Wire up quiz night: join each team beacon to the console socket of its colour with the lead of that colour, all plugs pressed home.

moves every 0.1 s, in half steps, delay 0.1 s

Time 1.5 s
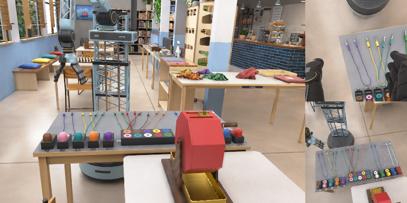C518 R373596635500600500600500491152t500408676i530590678m500590678r470590678e379418673

hold
Ri500503499r500503499
Ri500513494r500513494
Ri500520490r500520490
Ri500528483r500528483
Ri500521485r500521485
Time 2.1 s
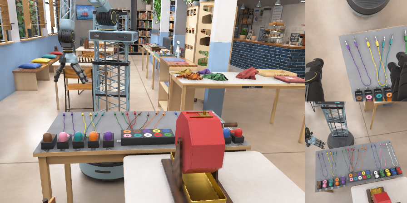C518 R373596635500600500600500491152t500407676i530611668m500590678r470611668e379418673

Ri500511491r500511491
Ri500505496r500505496
hold
hold
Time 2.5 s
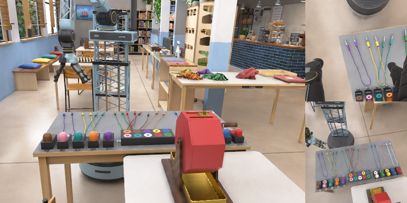C518 R373596635500600500600500491152t500407676i530620661m500590678r470620661e379418673

Ri500505496r500505496 B500500502
B500500507
B500500514
B500500521
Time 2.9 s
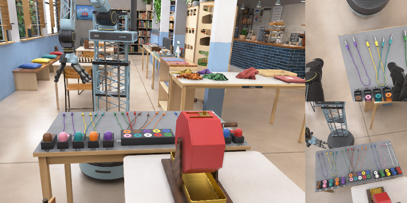C518 R374596634500600500600500492152t500407676i530624658m500590678r470624658e380418673

R503500500 B500500528
B500500535
B500500542
B500500549
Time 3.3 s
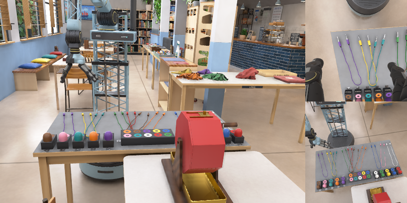C518 R387596631500600500600500500152t500407676i530625657m500590678r470625657e388418671

B500500555
B500500560
R503500500 B500500564
B500500569
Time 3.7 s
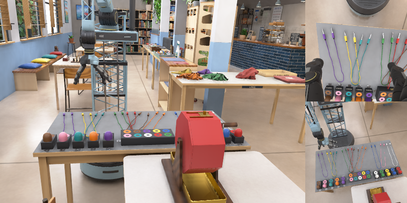C518 R411596628500600500599500516152t500407676i530625657m500590678r470625657e405418668

B500500573
B500500577
B500500580
B500500582
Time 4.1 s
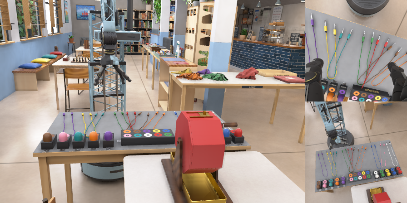C518 R448596632500600500592500539152t500407676i530625657m500590678r470625657e435418669

B500500584
B500500585
B500500586
B500500585
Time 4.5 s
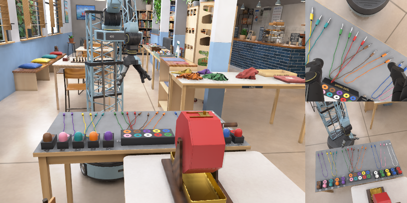C518 R482596644500600500580500560152t500407676i530625657m500590678r470625657e461418677

B500500585
B500500583
B500500581
B500500579
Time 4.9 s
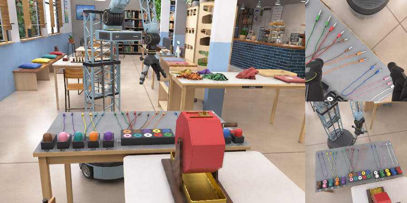C518 R510596660500600500566500575152t500407676i530625657m500590678r470625657e479418686

B500500576
B500500572
B500500567
B500500562
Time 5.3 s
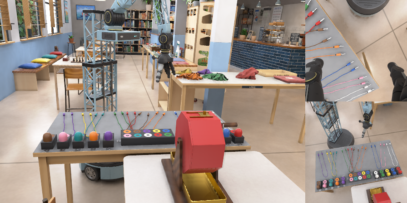C518 R533596683500600500549500587152t500407676i530625657m500590678r470625657e498418702

B500500557
B500500552
B500500546
R498498499 B500500539
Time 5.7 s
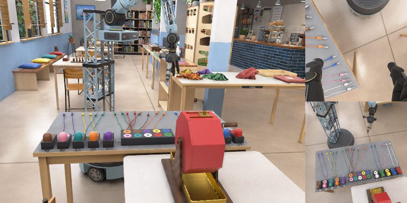C518 R547596703500600500534500594152t500407676i530625657m500590678r470625657e510418717

B500500532
B500500525
R498500499 B500500518
R500502497 B500500511
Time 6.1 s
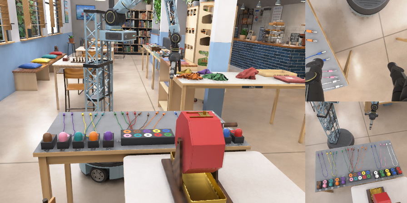C518 R553596714500600500526500597152t500407676i530625657m500590678r470625657e516418726

B501500505
R498500499 B508500501
B518500499
B531500499
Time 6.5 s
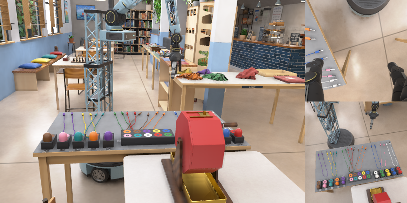C518 R556596715501600500525500597152t500407676i530625657m500590678r470625657e520418727

B542500500
B552500501
B560500501
B566500500
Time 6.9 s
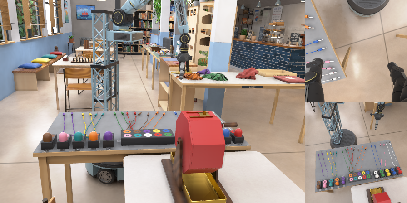C518 R573596711500600500525500597152t500407676i530625657m500590678r470625657e533418724

B569500500
B570500501
B569500501
B567500501
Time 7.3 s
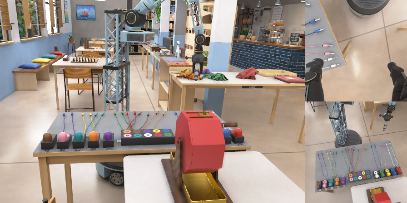C518 R600596705500600500525500597152t500407676i530625657m500590678r470625657e560418718

B561500501
B554500501
B544500500
B533500500
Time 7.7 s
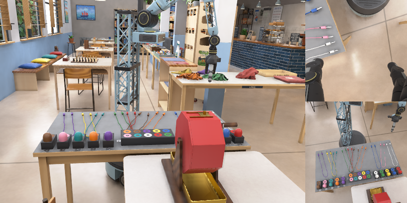C518 R626596699500600500524500597152t500407676i530625657m500590678r470625657e588418711

B521500500
R497498500 B510500500
B502500496
B499500488
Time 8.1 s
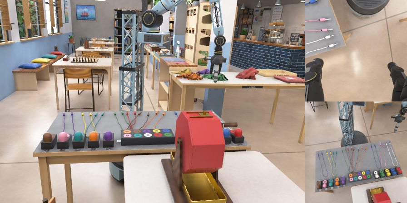C518 R631596697500600500525500597152t500407676i530625657m500590678r470625657e594418709

B500500478
R500500497 B500500469
B500500461
B500500453
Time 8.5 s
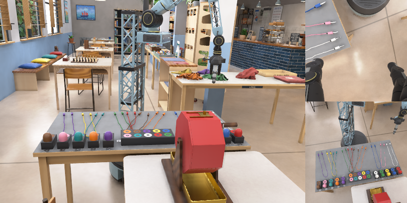C518 R626596688500600500531500595152t500407676i530625657m500590678r470625657e591418705

R498500499 B500500446
B500500439
R498500499 B500500433
B500500428
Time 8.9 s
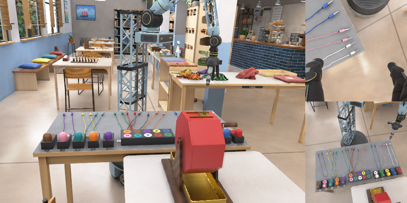C518 R613596668500600500545500589152t500407676i530625657m500590678r470625657e581418690

B500500424
R498500499 B500500421
B500500419
B500500417
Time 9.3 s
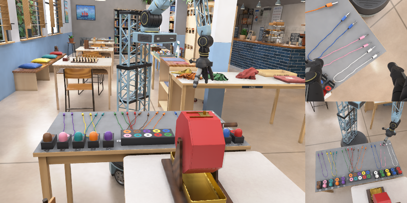C518 R586596641500600500566500575152t500407676i530625657m500590678r470625657e558418669

B500500417
B500500418
B500500420
B500500422
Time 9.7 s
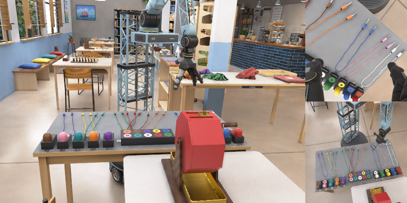C518 R555596623500600500581500558152t500407676i530625657m500590678r470625657e535418656

B500500426
B500500431
B500500437
R502500501 B500500443
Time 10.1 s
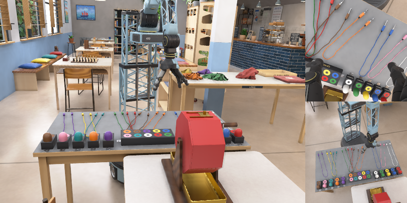C518 R527596613500600500591500541152t500407676i530625657m500590678r470625657e513418650

B500500451
B500500458
R503500500 B500500467
B500500475
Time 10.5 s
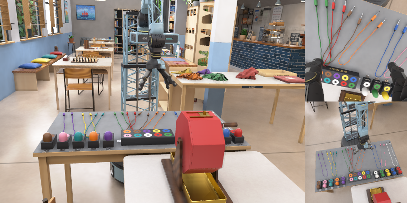C518 R510596611500600500595500530152t500407676i530625657m500590678r470625657e502418649

B500500484
R503498500
hold
hold
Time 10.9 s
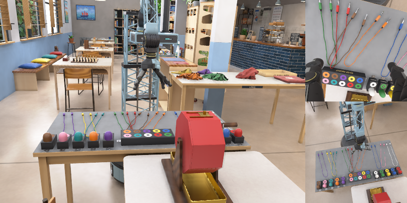C518 R504596610500600500596500527152t500407676i530625657m500590678r470625657e496418648

hold
hold
R494498498501510498500t500502500m500499500
R489494498501520498500t500505500m500495500
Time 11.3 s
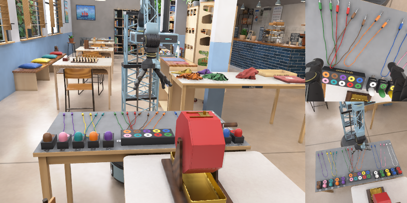C518 R504596610500600500596500526152t500407676i530625657m500590678r470625657e496418648

R481490497503530497500t500508500m500492500
R477488496504536495500t500510500m500490500
R477488493504538495500t500510499m500490499
R475490495504538495500t500509499m500490499
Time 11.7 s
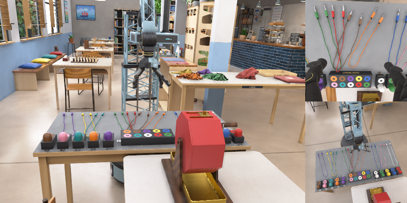C518 R501594609503600502600497505139t500418676i530625657m500580679r470625657e492417649

R477490493504538495500t500507500m500490500
R475488495504538495500t500506500m500490500
R475488495504538495500t500506500m500489500
R478488495502540494500t500507500m500489500
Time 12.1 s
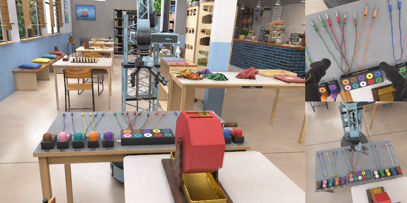C518 R495592608507600503596494474115t500427676i530625657m500565678r470625657e485416651

R478488495504540495500t500508500m500489500
R477488493504538495500t500508499m500489500
R475488495504538495500t500509500m500489500
R477488496504538495500t500509500m500495500
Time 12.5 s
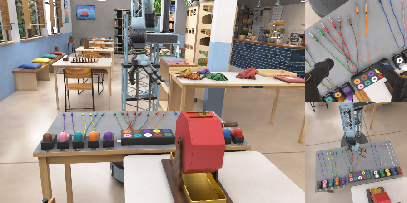C518 R491589607511599503587492451095t500435676i530625657m500553678r470625657e482415652

R479488497503540497500t500509500m500496500
R480490496504540498500t500509500
R480490496504538498500t500509500
R478490495503538500500t500501500i500499501m500492500r500499501
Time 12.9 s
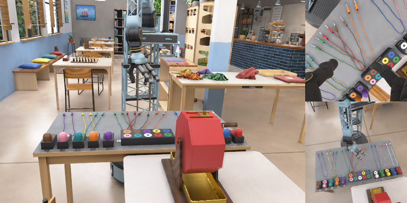C518 R486587606514599502567492426079t500446676i530625657m500548678r470625657e478414654

R478490495503538500500t500515499i500496504m500473495r500496504
R480490496503538500500t500502500i500500499m500501500r500500499
R480490496504540501500t500506499i500500499m500499500r500500499e516492503
R480488496503540503500t500497500i500504497m500515502r500504497e521492503
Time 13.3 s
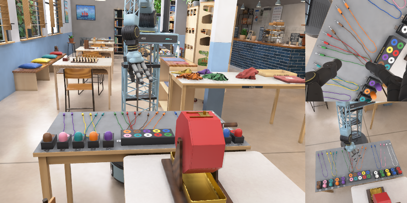C518 R482585605514599500548493412061t500452676i530621660m500537677r470621660e478413654

R483488496503538503500t500498500e521492503
R483490496503538503500i500504496r500504496e519494503
R481492497505538504500e523496501
R480492496505538504500e526496501
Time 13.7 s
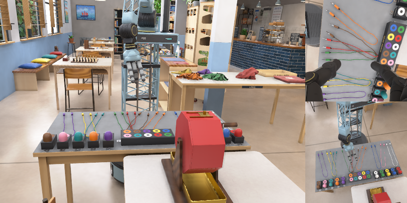C518 R479583604513599499521496402073t500451676i530624657m500547678r470624657e482411655

R483490496505538504500e531496500
R483490496503538505500
R485490495503538505500
R485492495505540507500
